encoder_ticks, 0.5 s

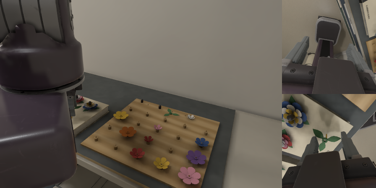R joints 7 36 39 100 -3 7 96, 376 -232 96, -1 0 -100, -98 18 1, 57. L joints -29 18 13 118 0 31 29, 349 29 276, 0 0 -100, 0 -100 0, 94. Torso joints 843. Base. Camera -285 -218 469, 82 -36 -44, -39 -92 4
2132,2452,2488,3181,2017,2123,3135,57,1718,2251,2201,3390,2046,2397,2379,94,843,0,0,2048

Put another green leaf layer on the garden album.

2120,2467,2495,3170,2014,2112,3149,56,1719,2251,2201,3390,2046,2397,2379,94,843,0,0,2048
